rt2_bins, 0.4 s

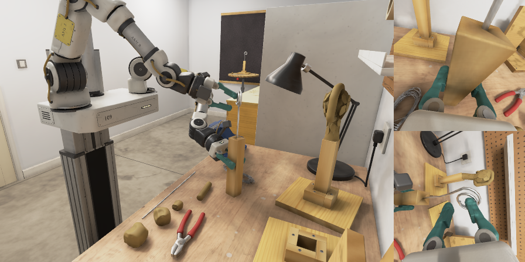R 575 -13 319, 85 38 -38, 36 12 93, 22. L 598 8 118, 90 -28 -34, -29 -96 0, 37. Camera 846 -669 466, -48 82 -32, 86 50 0

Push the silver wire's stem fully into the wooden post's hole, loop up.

0 108 119 137 128 128 128 177 127 128 128 128 128 128 252
